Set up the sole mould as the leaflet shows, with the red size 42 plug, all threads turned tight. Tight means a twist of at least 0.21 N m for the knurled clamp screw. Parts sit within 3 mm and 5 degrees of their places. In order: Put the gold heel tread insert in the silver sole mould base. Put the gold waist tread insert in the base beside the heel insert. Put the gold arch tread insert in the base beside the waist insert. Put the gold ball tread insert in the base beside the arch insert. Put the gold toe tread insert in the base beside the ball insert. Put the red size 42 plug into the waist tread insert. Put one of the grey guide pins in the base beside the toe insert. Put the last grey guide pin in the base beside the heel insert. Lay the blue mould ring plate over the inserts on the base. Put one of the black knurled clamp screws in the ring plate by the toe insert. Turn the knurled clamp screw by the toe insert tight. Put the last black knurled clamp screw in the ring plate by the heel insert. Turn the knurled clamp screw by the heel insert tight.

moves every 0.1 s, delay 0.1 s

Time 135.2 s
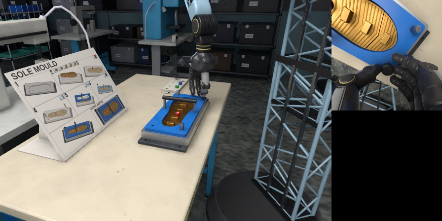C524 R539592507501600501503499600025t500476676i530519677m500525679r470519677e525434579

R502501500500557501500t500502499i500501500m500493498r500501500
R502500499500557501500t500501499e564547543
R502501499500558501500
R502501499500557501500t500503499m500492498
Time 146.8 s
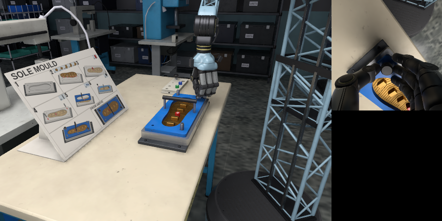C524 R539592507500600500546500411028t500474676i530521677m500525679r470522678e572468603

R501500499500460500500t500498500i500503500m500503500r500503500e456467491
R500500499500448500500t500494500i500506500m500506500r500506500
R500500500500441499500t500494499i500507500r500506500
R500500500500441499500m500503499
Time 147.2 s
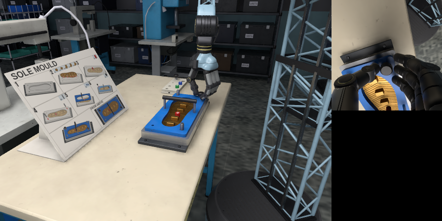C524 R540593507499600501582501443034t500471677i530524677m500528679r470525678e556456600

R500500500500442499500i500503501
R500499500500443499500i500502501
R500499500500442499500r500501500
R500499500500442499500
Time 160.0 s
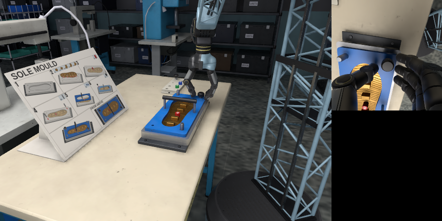C524 R538593504500600500597500476037t500469676i530529678m500529679r470529678e540458409

R501500500t500504500i500497500m500496500r500496500
Rt500506500i500495500m500494500r500494500
R501500500500501500500m500494500
Rt500506500i500495500m500494500r500494500
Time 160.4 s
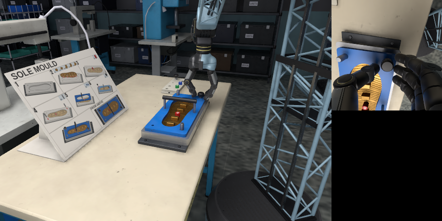C524 R539593504500600500597500475028t500473676i530525678m500524679r470524678e540458409

R500500500500501500500t500506500i500495500m500494500r500494500
Rt500506500i500495500m500498499r500494500
R500500500500501500500t500501500i500495500m500499499r500494500
Ri500495500r500494500
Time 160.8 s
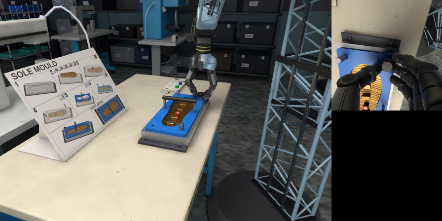C524 R539593504500600500597500474023t500477677i530519678m500523679r470517678e540457409

R500500500500501500500i500495500r500494499
Rt500500499i500495500r500494499
R500500500500501500500i500495500r500495500
Ri500495500r500496500
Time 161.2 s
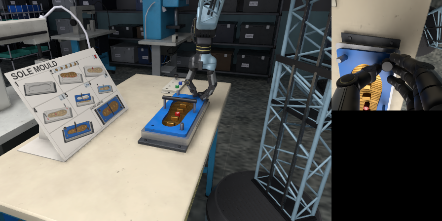C524 R539593504500600500596500473024t500476676i530514678m500523678r470511678e540457410

R500500501500501500500i500498500r500496501
R499500501500502500500t500512496i500495498m500493498r500496498
R499500501500510500500t500523491i500490495m500487496r500491495
R498499501500521500500t500527488i500487494m500485495r500490494
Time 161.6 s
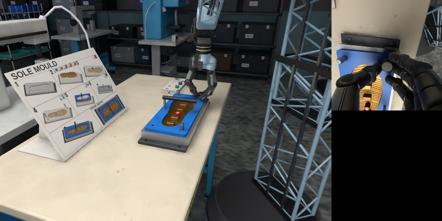C524 R538593504500600500595500468020t500479675i530512678m500522678r470505676e538456411

R498499502500537500500t500520491i500490495m500487495r500495497
R498499503500549500500t500523489i500488494m500484494r500497498e453462540
R498499504500556500500t500525488i500486494m500483494r500497499
R499499504500556500500t500527487m500482494r500497499
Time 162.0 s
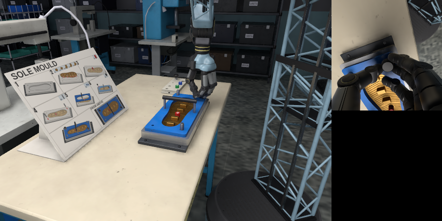C524 R537593505500600500567500426018t500480675i530512677m500522678r470499673e526446420

R499498504500556500500t500526487i500485494m500482493
R500498504500555500500
R501498504500556500500e466468566
R502498504500557500500e471472569
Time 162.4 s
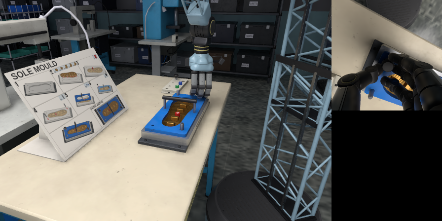C524 R537593508499600501487501401018t500481675i530512677m500522678r470496672e504429450

R502498504500557500500e475474573
R503498503499558500500e480478573
R504498503499560500500
R504498502500561500500
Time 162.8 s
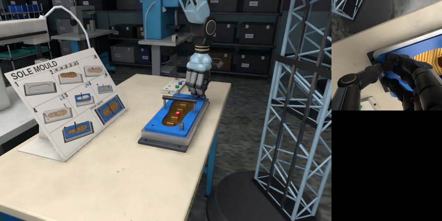C524 R538593509500600500419500441018t500481675i530512678m500522678r470496672e496421478

R505498501500562500500
R505498500500563500500
R505498500499564500500
R504498499499563500500
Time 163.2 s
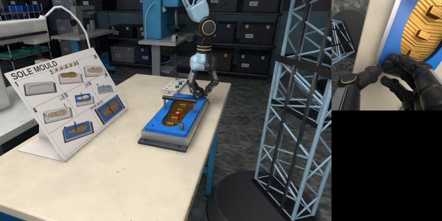C524 R540593509500600501403499524018t500481675i530512678m500522678r470496672e495418505

R504498498500563500500
R504498497500563500500
R503498497500563500500
R502498497499563500500
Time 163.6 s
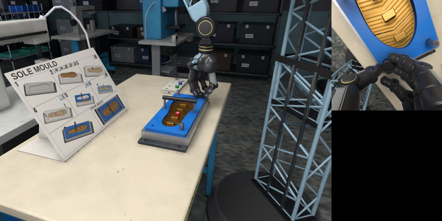C524 R542593508500600501447499585018t500481675i530512678m500522678r470496672e497418524

R501498496499563500500
R500498496500562500500
R500497497500561500500
R499497497500561501500
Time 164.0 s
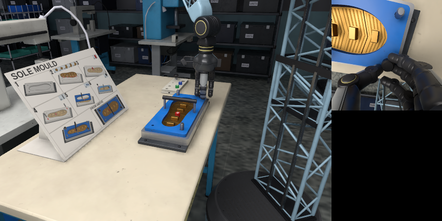C524 R542593506501600501530499595018t500481675i530511677m500522678r470496672e506423550

R498497498500561501500
R498497498500561501500
R497497499499562501500
R498497500499557501500
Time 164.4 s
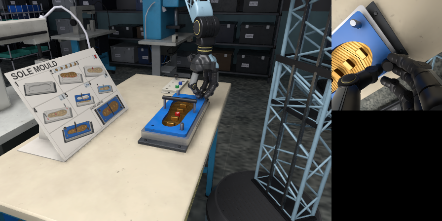C524 R539593505500600501594500533019t500481674i530508677m500524678r470496672e527437580

R500497500499547500500t500524488i500490495m500478492
R502497499500531500500i500494496m500477492
R503497498501516500500t500525487i500494495m500480493
hold
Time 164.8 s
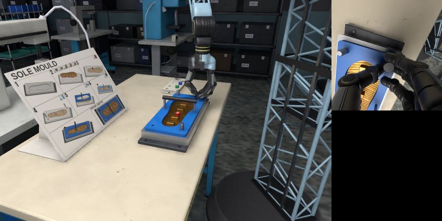C524 R538593505500600500599500489019t500482674i530502675m500525678r470496672e539445590

R505497497i500496497m500479493
hold
Rt500517492i500497498m500484495
Rt500505498i500499499m500495499
Rt500499500i500501500m500501500
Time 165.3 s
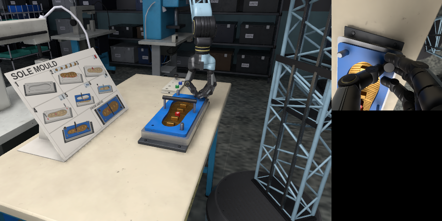C524 R538593505500600500599500487021t500482674i530503675m500526679r470496672e540446591

Rr500501500
Ri500502500m500501500r500502500
Rt500501499i500503500m500501500
Rt500499499i500506500m500503500r500504501
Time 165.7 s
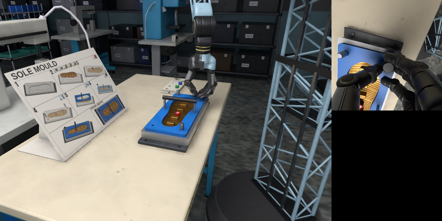C524 R538593505500600500599500486025t500479675i530502675m500527679r470497672e541446592

Rt500493500i500516501m500506500r500513503
Rt500487501i500522502m500508500r500522505
Rt500484500i500531502m500508499r500522504
Rt500491501i500524502m500504499r500520503
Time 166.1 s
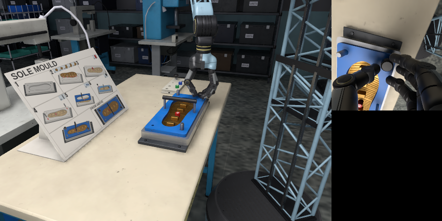C524 R539592505500600500599500486040t500470675i530519676m500534679r470513676e541446592

Rt500498501i500509502m500501500r500513502
Rt500502501i500499501m500498500
Rt500503500i500495500
Ri500497500m500497500r500502500
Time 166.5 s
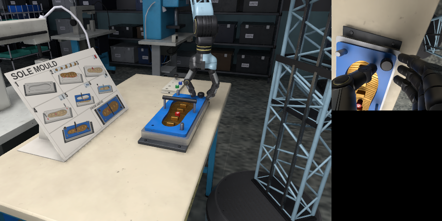C524 R539592505500600500599500487046t500466676i530532678m500535678r470529678e540447591

Rm500497500
R500499500m500497500
Rm500497500
R500499500
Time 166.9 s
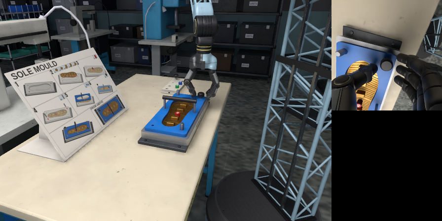C524 R539592505500600500599500487042t500467676i530531678m500532678r470530678e540446591

R500498500
R500494501
R499484505500498501500
R497474514500495503500
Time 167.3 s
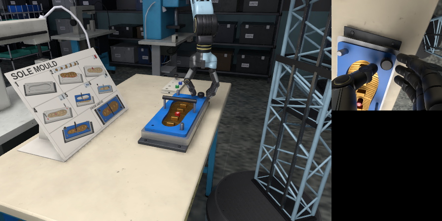C524 R539590505500600500599500488041t500467676i530531678m500531678r470531678e540444592

R492471533502488510500
R489474550505482516500
R488482559510479520500
R488487560513479521500
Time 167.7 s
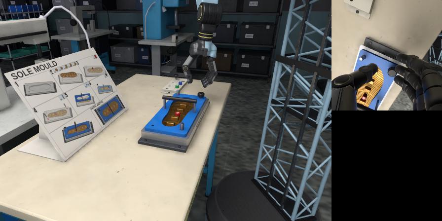C524 R535579522481598505598519510040t500467676i530531678m500530678r470531678e548429601

R486493560516479518500
R485495564519479514500
R483499565519479507500
R483501566517479499500
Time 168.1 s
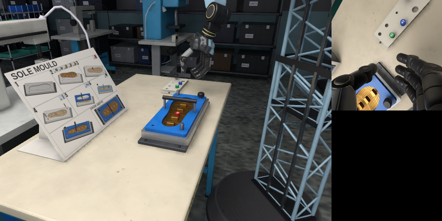C524 R529577544461590516587531539040t500467676i530531678m500530678r470531678e554425605

R482503565511480490500e480452486
R482503562506480483500e474447478
R483504557501482481500
R485505549498484481500
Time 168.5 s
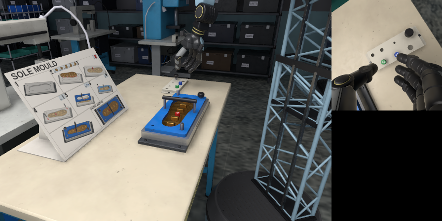C524 R521579572471594517573511568040t500467676i530531678m500530678r470531678e545404598

R486507544496486481500
R485510544494485482500
R484516547493484483500
R487521546493484485500
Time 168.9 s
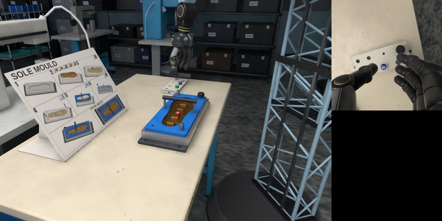C524 R516583590491599506558501581040t500467676i530531678m500530678r470531678e532399586

R490524534495488490500
R495523520497493495500
R499515508
R500505502
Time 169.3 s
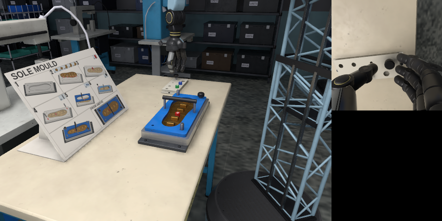C524 R514592600500600499548500588040t500467676i530531678m500530678r470531678e528409583

hold
hold
R504505500
R507510502501500501500
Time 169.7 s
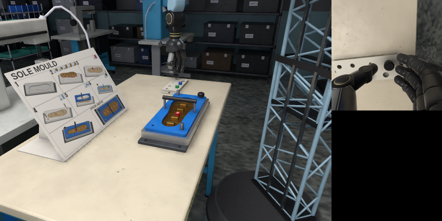C524 R514592599500600500548500588040t500467676i530531678m500530678r470531678e528408583

R507514501
R503513500
R500512499
R500510500
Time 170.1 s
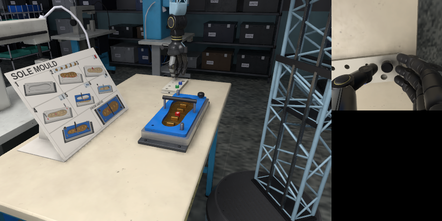C524 R516597600499600501548500588040t500467676i530531678m500530678r470531678e529414585

R500506500
hold
hold
hold
